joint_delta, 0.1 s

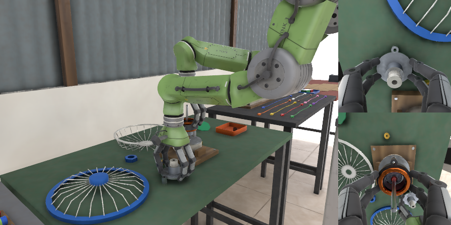R joints -32 -14 48 68 135 128 -14, 410 7 891, -1 0 -100, -100 0 1, 66, tips 19 -41 146, 18 40 146, -18 40 146, -18 -41 146. L joints -5 -36 41 79 148 102 -26, 333 176 781, 0 0 -100, 100 0 0, 60, tips 19 38 146, 18 -38 146, -18 -37 146, -18 37 146. Torso joints 811. Base. Camera -145 733 1143, 65 -73 -23, -75 -66 -1

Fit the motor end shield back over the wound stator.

R500510470498523463523485t499520496i502468492m502468492r502534491 L500500500500500500500485t499477494i500534490m500534490r500466490 B500500500
